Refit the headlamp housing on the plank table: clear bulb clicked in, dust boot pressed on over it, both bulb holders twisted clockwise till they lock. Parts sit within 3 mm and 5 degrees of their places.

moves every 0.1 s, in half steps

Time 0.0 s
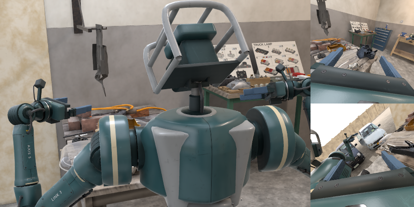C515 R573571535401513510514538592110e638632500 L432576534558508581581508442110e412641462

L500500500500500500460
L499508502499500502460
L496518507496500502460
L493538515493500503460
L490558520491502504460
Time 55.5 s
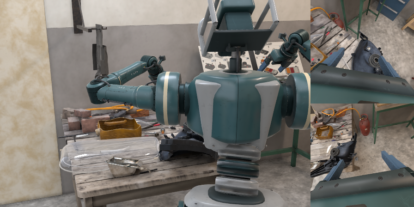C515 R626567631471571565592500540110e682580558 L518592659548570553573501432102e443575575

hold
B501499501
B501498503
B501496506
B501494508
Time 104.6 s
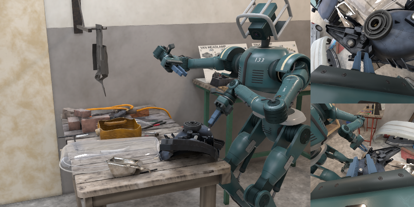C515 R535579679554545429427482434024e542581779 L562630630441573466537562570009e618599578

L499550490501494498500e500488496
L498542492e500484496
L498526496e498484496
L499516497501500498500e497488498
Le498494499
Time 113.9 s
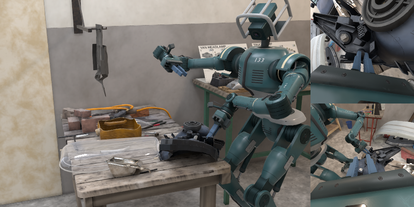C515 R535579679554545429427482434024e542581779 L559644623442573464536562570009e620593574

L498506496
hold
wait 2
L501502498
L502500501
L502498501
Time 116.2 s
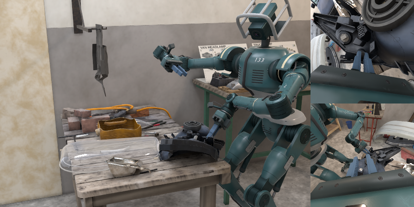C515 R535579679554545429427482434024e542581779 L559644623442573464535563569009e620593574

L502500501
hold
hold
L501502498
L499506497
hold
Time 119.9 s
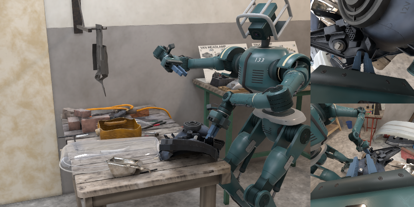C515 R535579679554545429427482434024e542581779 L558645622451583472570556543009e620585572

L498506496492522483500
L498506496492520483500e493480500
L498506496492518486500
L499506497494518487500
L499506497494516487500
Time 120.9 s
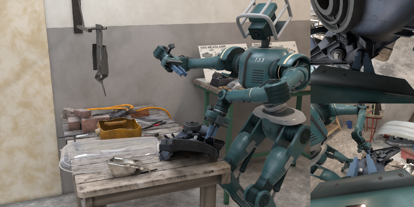C515 R535579679554545429427482434024e542581779 L558645622461589475589543514009e617578573

L498506496499506494500
hold
hold
hold
L501506498
L500504500498500499500
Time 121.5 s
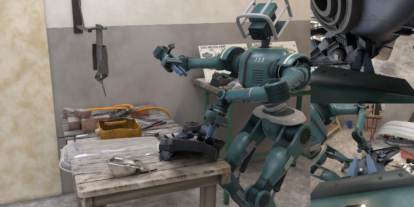C515 R535579679554545429427482434024e542581779 L558645622462589476590542512009e617578573

L502502501500498500500
L502500501
L502500504503498499500
L502498504
L502498504500498500500
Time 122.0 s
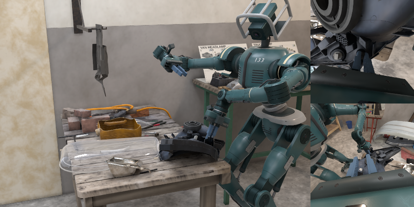C515 R535579679554545429427482434024e542581779 L559645622462589476590542514009e617578573

hold
hold
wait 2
L499498502500500500510
L499498502500500500509
hold
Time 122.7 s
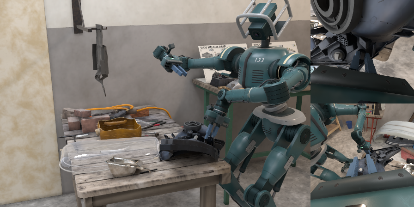C515 R535579679554545429427482434024e542581779 L559645623462589475589542514018e616578573

L501500498
hold
hold
L500500500
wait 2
L501496503
L503490507
L507480511
L509468515
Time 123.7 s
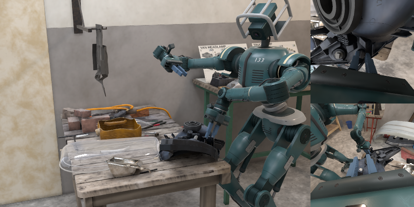C515 R535579679554545429427482434024e542581779 L559643624462589475589542514018e616577574

L511450516
L513438513e498460499
L516428501
L518428485
L523436470
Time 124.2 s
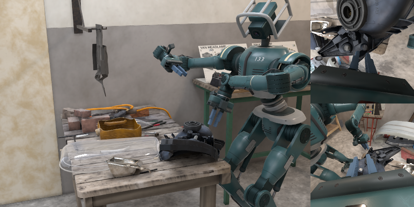C515 R535579679554545429427482434024e542580779 L563627625462589475589542514018e618568572

L524446461
L521462462
L514476469
L509488482
L503494492
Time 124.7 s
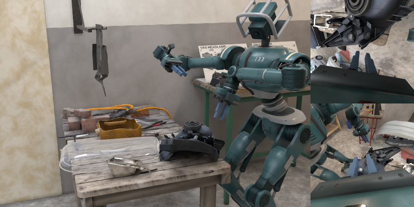C515 R535579679554545429427482434024e542580779 L568617617462589475589542514018e629563567

L501498498
hold
hold
R500500500500500500540 L500502500500500500540
R500500500500500500540 L500502500500500500540
R500500500500500500540 L500500500500500500540
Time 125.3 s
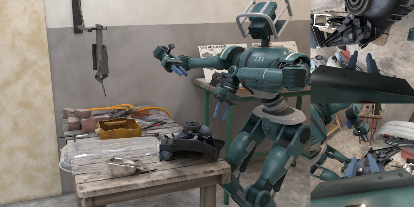C515 R535579679554545429427482434037e542580779 L569617617462589475590542514031e629563566

R500500500500500500540 L500500500500500500540
R500500500500500500540 L500500500500500500540
R500500500500500500540 L500500500500500500540
R500500500500500500540 L500500500500500500540
R500500500500500500537 L500500500500500500540
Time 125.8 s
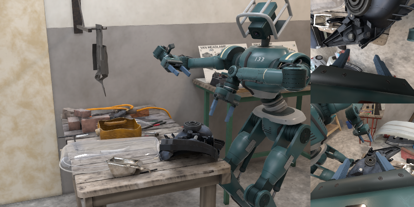C515 R535579679554545429427482434082e542580779 L569617617462589475590542514076e629563566

L500500500500500500534
hold
hold
hold
hold
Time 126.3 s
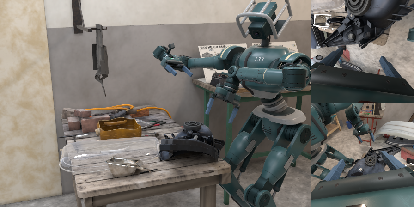C515 R535579679554545429427482434110e542580779 L569617617462589475590542514110e629563566

hold
hold
hold
hold
hold
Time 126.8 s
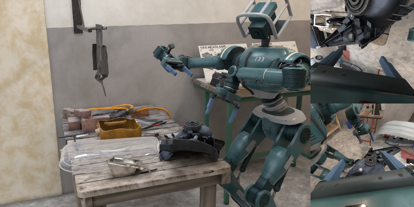C515 R535579679554545429427482434110e542580779 L569617617462589475590542514110e629563566

hold
hold
hold
hold
hold
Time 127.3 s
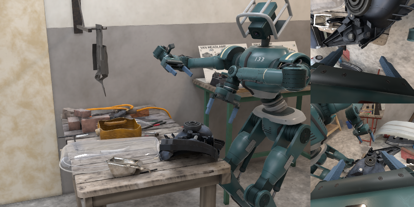C515 R535579679554545429427482434110e542580779 L569617617462589475590542514110e629563566

done
